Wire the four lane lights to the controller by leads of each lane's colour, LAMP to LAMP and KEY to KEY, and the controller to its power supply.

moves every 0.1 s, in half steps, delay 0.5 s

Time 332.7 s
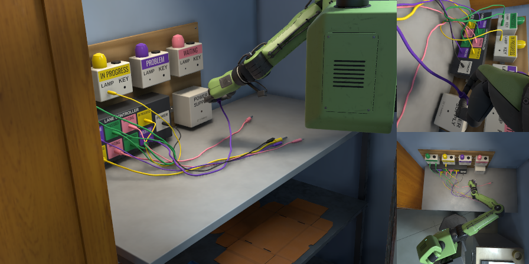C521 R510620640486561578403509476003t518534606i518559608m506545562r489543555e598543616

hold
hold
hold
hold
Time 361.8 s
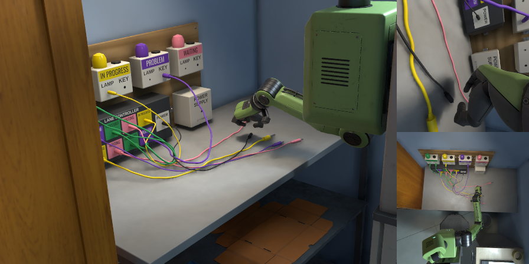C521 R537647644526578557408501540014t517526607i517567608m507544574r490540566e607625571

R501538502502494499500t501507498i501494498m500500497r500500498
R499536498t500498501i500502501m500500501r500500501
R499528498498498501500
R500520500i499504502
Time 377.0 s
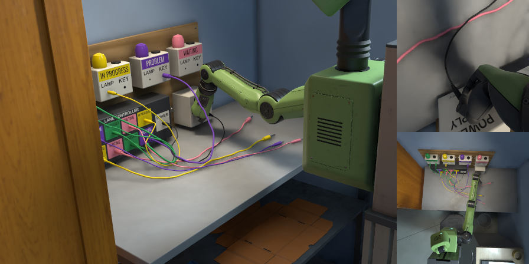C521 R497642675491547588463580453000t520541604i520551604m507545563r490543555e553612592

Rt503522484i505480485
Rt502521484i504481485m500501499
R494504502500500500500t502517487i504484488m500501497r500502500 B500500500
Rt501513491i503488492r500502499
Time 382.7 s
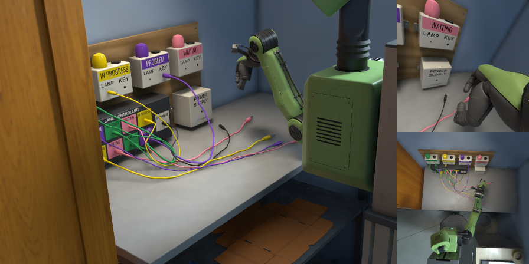C521 R528611645473596511495487599014t517526607i518567607m506544574r490541566e575630594

R500476500e500476500
R500462500e500464500
R500452500e497454503
R500448500e495452504
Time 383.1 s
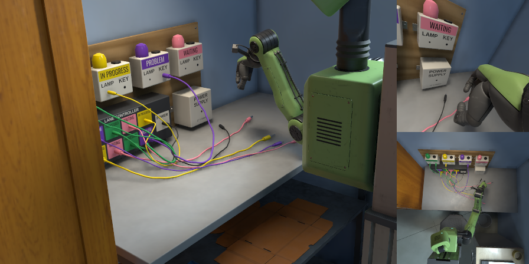C521 R528611645473596511495487599014t517526607i518567607m506544574r490541566e576631594

R499456498e498458501
R499462498e502460499
R500458500e502458499
R500454500e500454500
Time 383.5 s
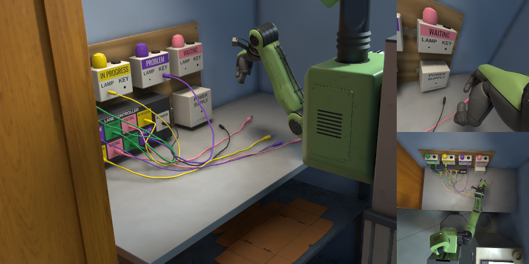C521 R528605645473596511495487599014t517526607i518567607m506544574r490541566e575626594

R500454500e500456500
R500458500e500458500
R500460500e500460500
R500462500e502460499
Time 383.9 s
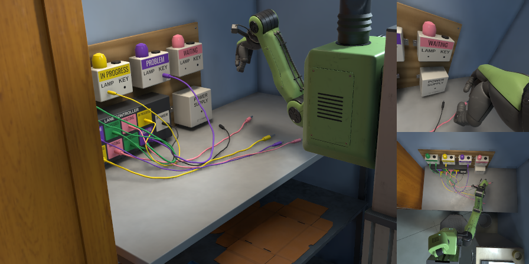C521 R528595645473596511495487599014t517526607i518567607m506544574r490541566e575616594

R500466500e505464496
R499476498e505474496
hold
hold
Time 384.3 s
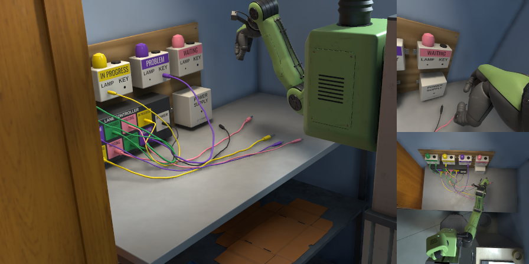C521 R528586645473596511495487599014t517526607i518567607m506544574r490541566e575607594

hold
hold
hold
B500500501
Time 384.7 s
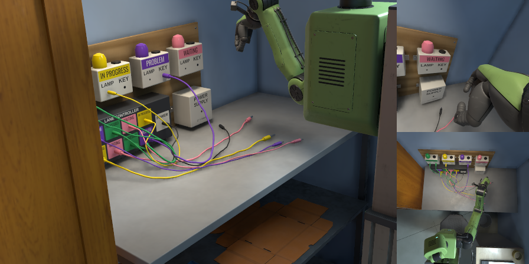C521 R528580645473596511495487599014t517526607i518567607m506544574r490541566e575599594

R500500500 B500500508
B500500520
B500500535
R496500498 B500500547
B500500556
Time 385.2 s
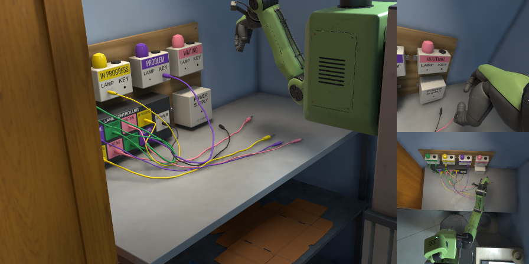C521 R528580645473596511495487599014t517526607i518567607m506544574r490541566e575599594

B500500564
B500500571
R499498498 B500500576
B500500578
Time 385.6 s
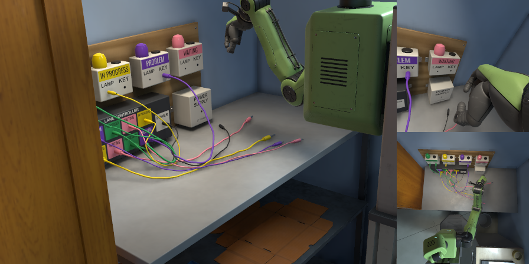C521 R517580640472596509488487598014t517526607i518567607m506544574r490541566e570599593

B500500578
R499500498500500500500 B500500576
B500500572
B500500565
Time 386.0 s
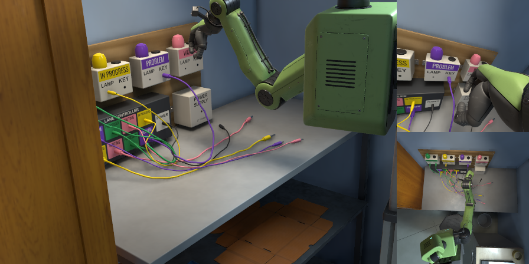C521 R488580624471596503469487594014t517526607i518567607m506544574r490541566e550599588

R503498500 B500500556
B500500545
B500500534
R501500502 B500500521
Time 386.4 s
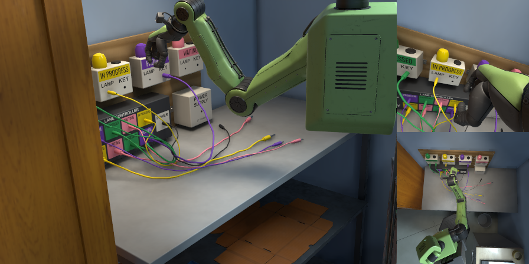C521 R460580598471596496448487585014t517526607i518567607m506544574r490541566e528599577

B500500509
R501500502
R501500502500500500500
hold
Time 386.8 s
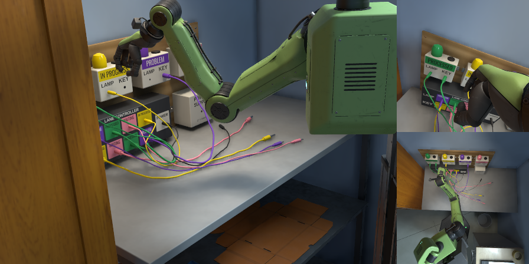C521 R444580577472596492436487576014t517526607i518567607m506544574r490541566e514599566

hold
hold
R523514518498512504500
R545530535496526511500
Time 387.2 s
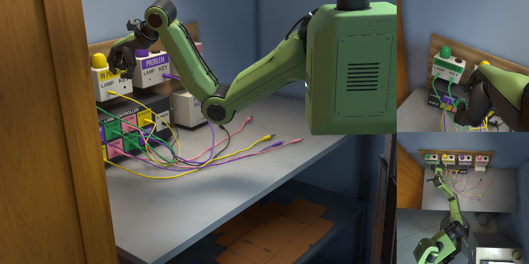C521 R442580573472596491434487574014t517526607i518567607m506544574r490541566e511599563

R562540549496536514500
R573542556496540514500
R581546560497544513500
R585550561499546514500
R588550564500544513500
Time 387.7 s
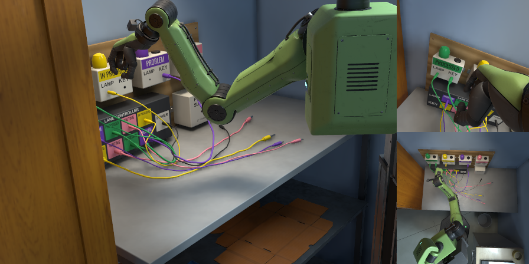C521 R443581575471595492437487576014t517526607i518567607m506544574r490541566e513601565

R590550563503544510500
R588548562504542507500
R585548561506542508500
R584546560508540506500
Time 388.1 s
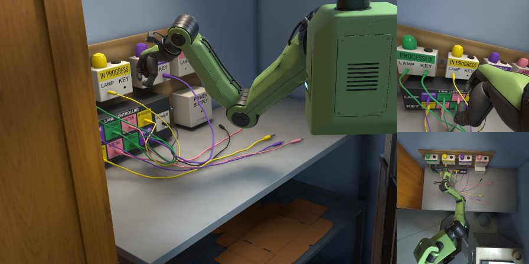C521 R458590586460592500462484591014t517526607i518567607m506544574r490541566e531608577

R583546558508538506500
R582544557511536507500
R580544558512536505500
R580546558512536505500
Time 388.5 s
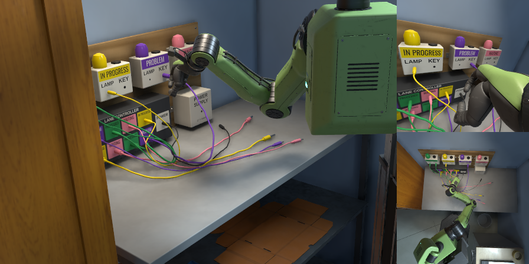C521 R476600600454588515494480598014t517526607i518567607m506544574r490541566e555607592

R583548558514536507500
R587548563516536507500
R591548565516536507500
R595550567516538507500
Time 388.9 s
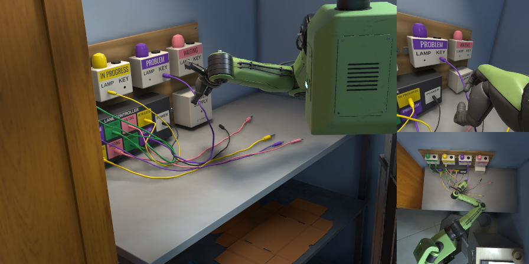C521 R494610614456584533522474594014t517526607i518567607m506544574r490541566e575594603

R593550568516540507500
R572544567511540509500
R544542565505540512500
R506542560494540515500
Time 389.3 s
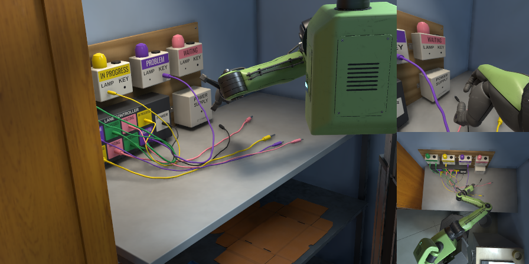C521 R512620627463577552546467582014t517526607i518567607m506544574r490541566e584581609

R473544554486538517500
R452544548479532518500
R445542543477526516500
R448536538479522515500
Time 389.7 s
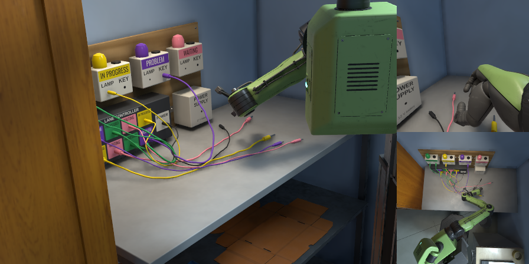C521 R530630643475568569569462562014t517526607i518567607m506544574r490541566e589579609

R455532533481516511500
R462524524484510509500
R472518516487506506500
R484510509493504504500
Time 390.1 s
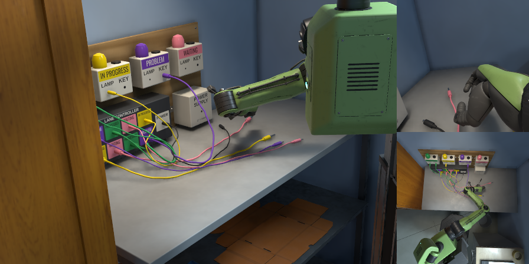C521 R529638654486571569586474545014t517526607i518567607m506544574r490541566e582595602

hold
hold
hold
hold
